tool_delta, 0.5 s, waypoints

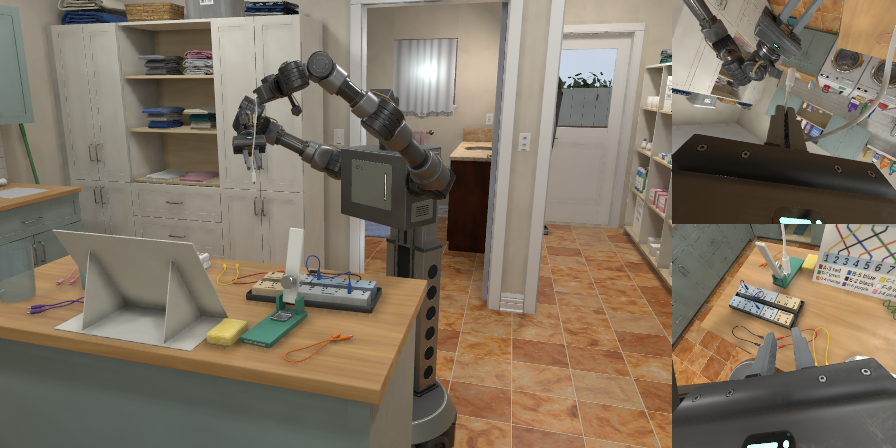R -280 265 1816, 24 67 -70, -95 0 -31, 22. L -242 49 1716, -59 34 73, -69 24 -68, 3. Base. Camera 631, 0 25 97, 100 0 0

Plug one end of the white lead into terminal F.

R501500501 L498498501500500500501 B500500500
